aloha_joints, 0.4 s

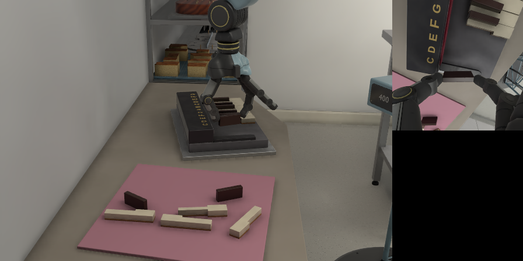R joints -2 32 -39 120 30 40 127, 524 -276 122, -3 0 -100, -100 8 3, 61, tips 0 -41 176, 30 126 155, 0 42 179, -30 123 158. Torso joints 489. Base. Camera 1117 880 610, -36 -85 -39, -92 39 0
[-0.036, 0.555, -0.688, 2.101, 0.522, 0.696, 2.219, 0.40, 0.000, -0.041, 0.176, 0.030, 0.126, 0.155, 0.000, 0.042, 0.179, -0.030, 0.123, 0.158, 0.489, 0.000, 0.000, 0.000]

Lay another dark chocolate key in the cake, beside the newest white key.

[0.098, 0.603, -0.734, 2.078, 0.572, 0.714, 2.222, 0.30, 0.000, -0.037, 0.176, 0.030, 0.126, 0.155, 0.000, 0.037, 0.178, -0.030, 0.125, 0.156, 0.489, 0.000, 0.000, -0.001]
